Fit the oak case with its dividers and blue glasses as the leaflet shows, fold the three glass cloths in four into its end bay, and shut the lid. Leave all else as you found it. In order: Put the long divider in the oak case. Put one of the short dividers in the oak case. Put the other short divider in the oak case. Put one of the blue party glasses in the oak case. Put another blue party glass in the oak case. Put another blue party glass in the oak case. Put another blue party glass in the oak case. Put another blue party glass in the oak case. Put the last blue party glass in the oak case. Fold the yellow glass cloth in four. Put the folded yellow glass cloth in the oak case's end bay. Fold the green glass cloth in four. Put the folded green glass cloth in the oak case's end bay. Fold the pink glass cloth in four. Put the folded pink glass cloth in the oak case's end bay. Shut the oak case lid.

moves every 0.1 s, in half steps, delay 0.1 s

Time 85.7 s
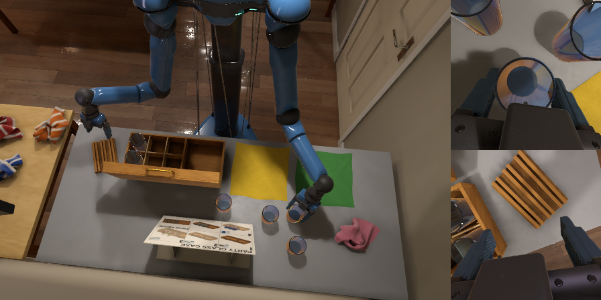C567 R352814404492597477406500534094e425786449 L578839315467588466429500570074e566778408

hold
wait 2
L499496502
L501490503
L503480504
L504474509
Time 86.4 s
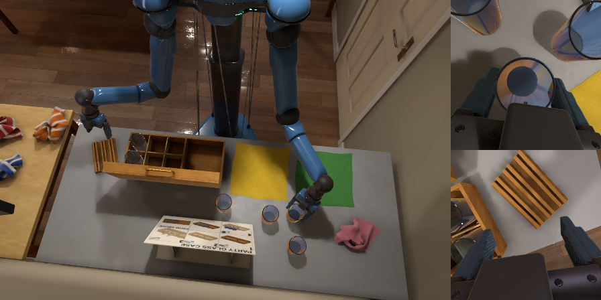C567 R352814404492597477406500534094e425786449 L578838315467588467429500570074e566779409

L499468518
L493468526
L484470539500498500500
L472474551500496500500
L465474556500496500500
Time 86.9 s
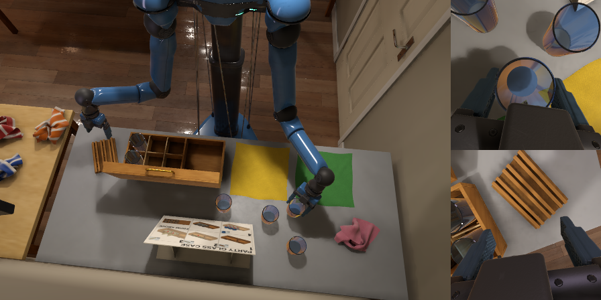C567 R352814404492597477406500534094e425786449 L576830323468588466428500569074e562783418

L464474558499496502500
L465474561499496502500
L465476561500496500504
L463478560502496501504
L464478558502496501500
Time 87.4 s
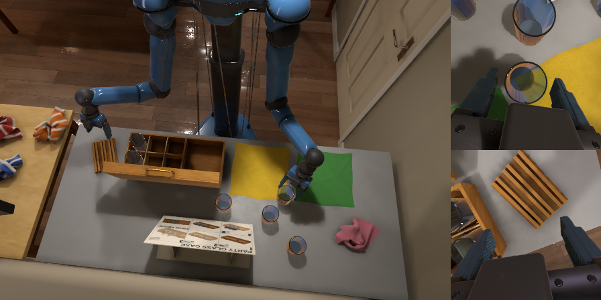C567 R352814404492597477406500534094e425786449 L567823339470588464425501566075e554787434

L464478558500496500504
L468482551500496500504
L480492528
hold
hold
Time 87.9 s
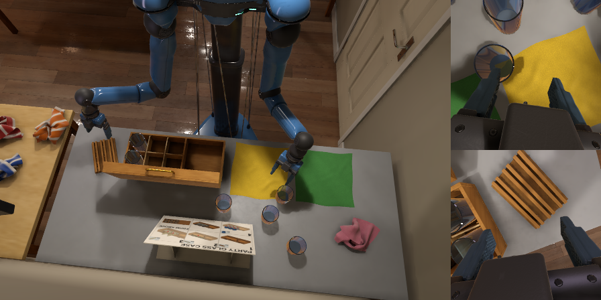C567 R352814404492597477406500534094e425786449 L559819351471588463423501563067e550788445

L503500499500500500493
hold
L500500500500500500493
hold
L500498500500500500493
